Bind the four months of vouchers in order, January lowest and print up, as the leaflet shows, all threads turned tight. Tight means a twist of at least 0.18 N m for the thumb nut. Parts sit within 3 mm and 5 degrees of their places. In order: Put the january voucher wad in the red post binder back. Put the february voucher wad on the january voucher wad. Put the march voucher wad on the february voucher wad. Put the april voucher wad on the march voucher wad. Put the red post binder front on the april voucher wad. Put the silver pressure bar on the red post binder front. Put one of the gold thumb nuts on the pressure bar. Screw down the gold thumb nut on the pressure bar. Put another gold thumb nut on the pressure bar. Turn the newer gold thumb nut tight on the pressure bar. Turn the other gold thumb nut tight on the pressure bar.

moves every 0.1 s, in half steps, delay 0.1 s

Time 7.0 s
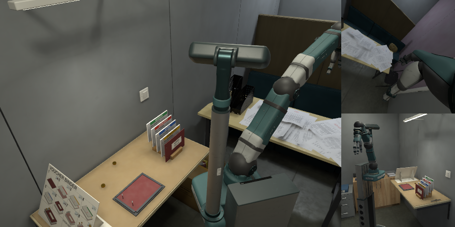C533 R702628527500600501584500554096t515488623i521606624m504606625e615619466

B503500481
R498500501 B502500493
R498500501 B509500504
B522500513
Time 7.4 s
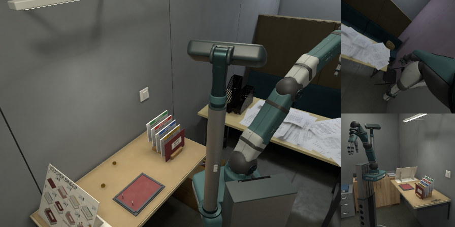C533 R705628524500600501586500551096t515488623i521606624m504606625e616619467

B537501521
B549501528
B557502532
B562502534
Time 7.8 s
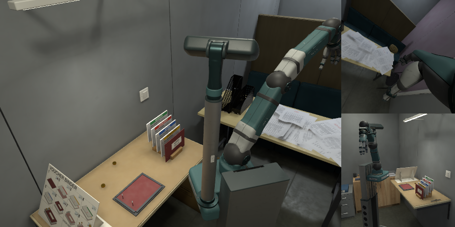C533 R694628553500600501582500557096t515488623i521606624m504606625e609619488

B563502534
R498500501 B560502532
B554502530
B546501524
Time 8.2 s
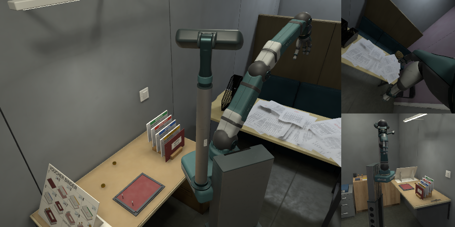C533 R675628589500600501576500565096t515488623i521606624m504606625e598619515

B534501517
R503498492 B519500510
hold
hold
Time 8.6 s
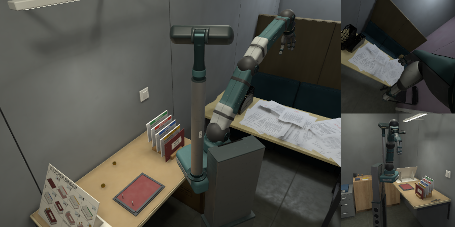C533 R668628602500600500574500567096t515488623i521606624m504606625e593619525

hold
hold
hold
hold
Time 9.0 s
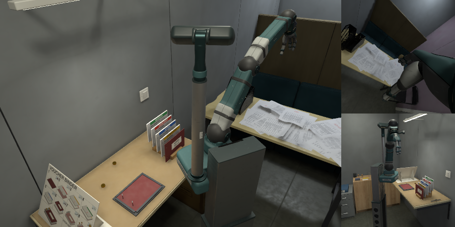C533 R668628601500600501574500567096t515488623i521606624m504606625e593619525

hold
hold
hold
R479512503499496498500t500504501i500496501m500495500
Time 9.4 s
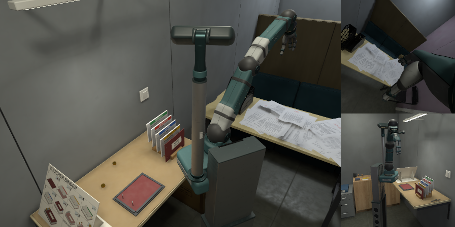C533 R668628601500600501574500567096t515488623i521606624m504606625e593619525

R456524500501490497500t500512501i500488501m500488500
R424538497500486496500i500486501m500488500
R403550498499482494500t500512500i500489500m500488500
R391560501499478494500t500512500i500489500m500488500
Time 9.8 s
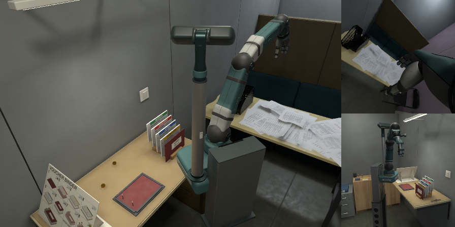C533 R655636601503600501567498574076t515501624i521591626m504593625e579610515

R384564501499474494500t500513500i500489500m500488500
R380566501499474494500t500513500i500489500m500488500
R378568502501472493500t500511500i500488500m500488500
R376566503501470493500t500510500i500488500m500488500
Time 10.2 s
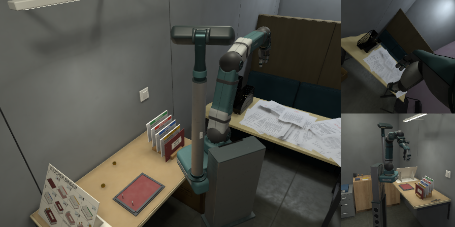C533 R631649601509600502551494586045t515516624i521576626m504577625e564604501

R376566503499470494500t500509500i500487500m500488500
R376568503500470496500t500509500i500494500m500495500
R376568503502468495500t500503500i500495500m500495500
R376566503501466493500t500504500m500497500
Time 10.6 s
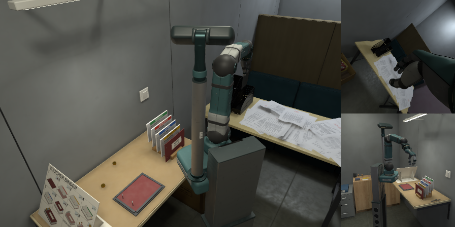C533 R607663601513599505531491595025t515526625i521565626m504567626e557604491

R376566503502466495500t500503499i500496499m500498499
R376568503502466495500t501513496i500491497m500496498
R375568504502464495500t500504499i500498499m500498499
R372568503502462495500t501508498i500496498m500497499
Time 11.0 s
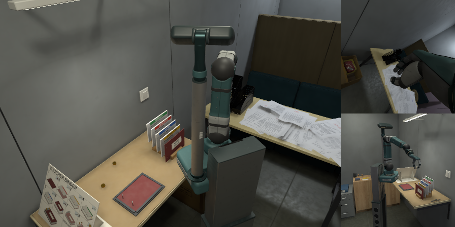C533 R583677602517598511505488599011t516535622i521558624m504563624e555604485

R374566502504464494500t501512497i499493498m500495499
R374566502505462496500i499493498m500496499
R374568502505462496500t499491503i500508503m500503502
R373568500505462496500i501510503
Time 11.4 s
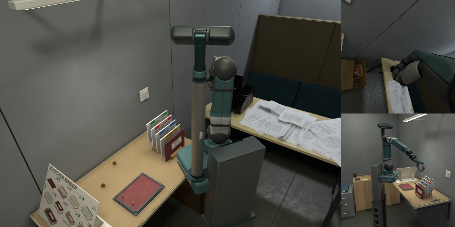C533 R558691602518597518478486597002t516541621i520556623m504560624e557604487

R371568501505462496500
R371570501505462496500
R373570500505464496500m500501500
R374568497505464498500
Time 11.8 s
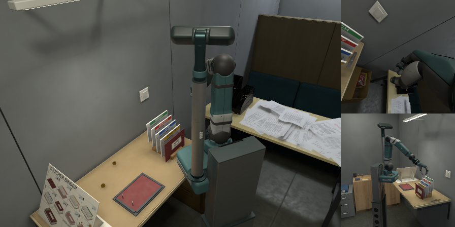C533 R534705603517595526453484587018t515530624i521564626m504564625e555604499

R372568498507466497500
R372568498507466497500
R375568499507468497500
R385562497505472498500
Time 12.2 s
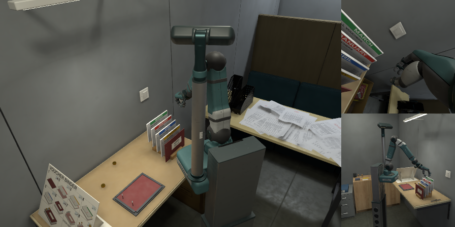C533 R509719604513593535433482572019t515530624i521564626m504564625e547607514

R400554497506476499500
R424540497504482500500
R446528498504488500500
R471516498
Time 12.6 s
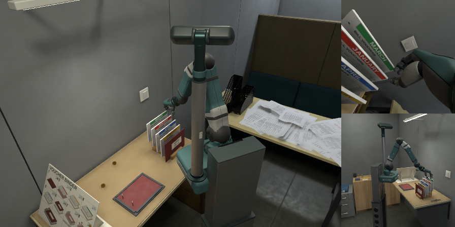C533 R494728604509592539424481562019t515530624i521564626m504564625e539612524

R488506499500498500500
hold
hold
R494520492507500506500
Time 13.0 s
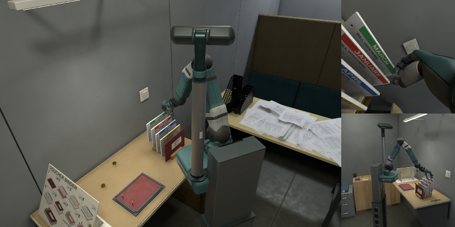C533 R492728604509592539423481561019t515530624i521564626m504564625e538612524

R493538485514500511500
R494550483515500515500
R495548485515500515500
R500546489515500513500
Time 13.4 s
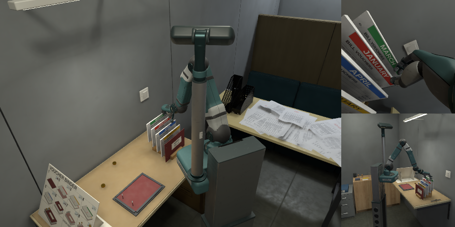C533 R491737601500587549425468558019t515530624i521564626m504564625e533618532

R502538495511500510500
R501524497507500506500
hold
hold
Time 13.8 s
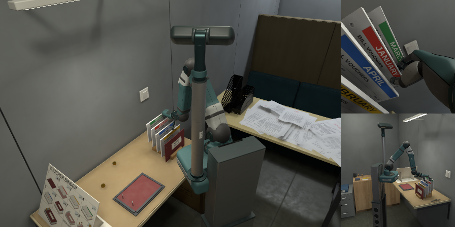C533 R491742601497584554427461556019t515530624i521564626m504564625e529623537

Rt500505500i500494500m500495500
hold
Rt500505500i500494500m500495500
Rt500505500i500494500m500494500
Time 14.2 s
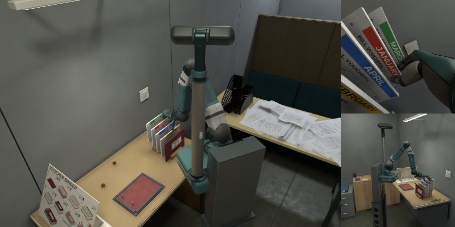C533 R491742600497584554427461556009t515535624i521558626m504559626e529623537

Rt500505500i500494500m500494500
Rt500501499i500495499m500499499
Rt501515495i499491496m500495497
Rt503529486i498483491m501491494
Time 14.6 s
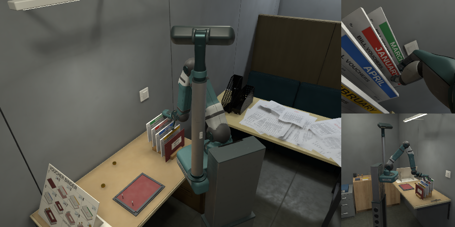C533 R491742600497584554427461556004t515536624i521553626m504557625e529623537

Rt505538479i498477487m501487493
hold
Rt507535481i501476487m500487493
Rm500486493
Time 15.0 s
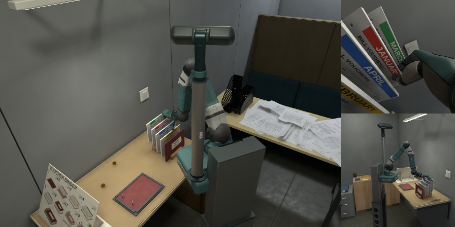C533 R491742601497584553427461556001t514539623i520554625m505557625e529623537

hold
R500498500500500500500
R497486503490500492500
R496472506477498484500
R494462505471498480500
R495458502471498480500
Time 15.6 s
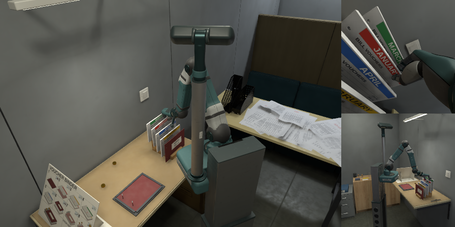C533 R491739601503589545424473559001t515539624i520553625m505556625e533617531

R495442502477498482500
R496426502481498487500m500489494
R498404501
R496388495492500497500
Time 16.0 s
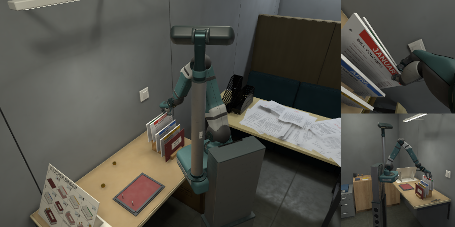C533 R490726601513595530421491561001t515538624i520553625m505554624e540610520

R483390472483496492500
R467404445470494487500
R448428418458490479500
R434454398450488472500t505536480m499490496
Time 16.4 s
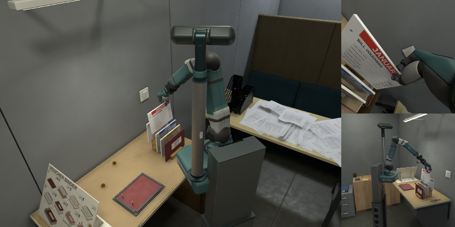C533 R486705593518597517419505559001t516538624i520553625m505554624e544606508

R428490388448488466500
R426522384451488463500
R428556388456488461500
R433580394463488462500m501493496
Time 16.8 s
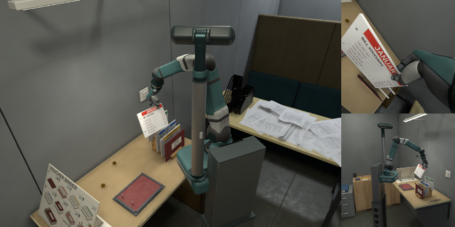C533 R473704570541590486420543543000t516538624i520554625m504553624e532610514

R439596403469488461500
R442602405473488459500
R446606408475488459500
R448606409479488459500
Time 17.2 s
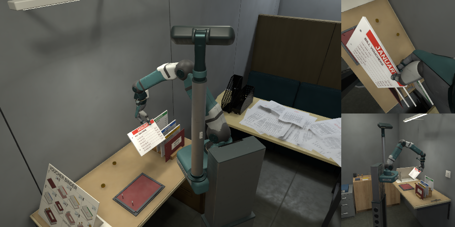C533 R461722549566570472434571523000t517538624i520554625m504552623e509624520

R451606410483488457500
R453606414485488456500t502536480i499475487m500495498
R453606414488486455500
R453604416490486454500
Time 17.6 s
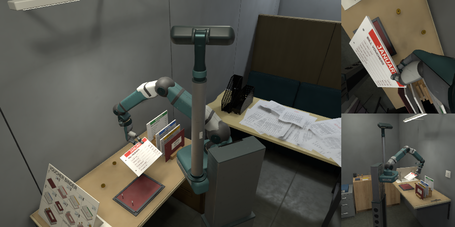C533 R450743530586543472458590509000t518538624i520554625m504552623e485651518

R459596422494488457500
R465584432497490464500
R476562452498492472500
R486542469498494481500
